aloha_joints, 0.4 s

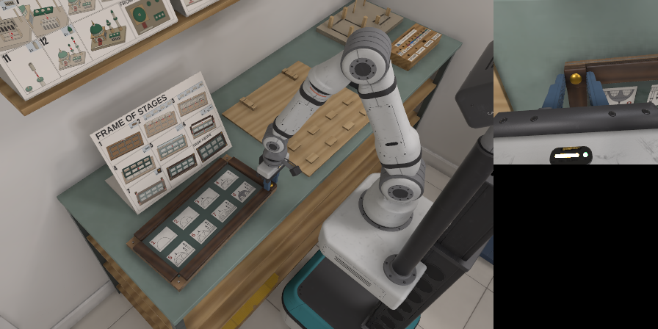R joints -25 23 135 0 22 21, 392 156 44, 1 0 -100, -8 100 0, 31. Torso joints 490. Base. Camera -80 797 1129, 42 -46 -78, -72 -69 2
[-0.440, 0.396, 2.352, -0.001, 0.388, 0.363, 0.28, 0.490, 0.000, 0.000, 0.000]

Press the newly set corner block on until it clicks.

[-0.440, 0.388, 2.352, 0.000, 0.394, 0.363, 0.42, 0.490, 0.000, 0.000, 0.000]
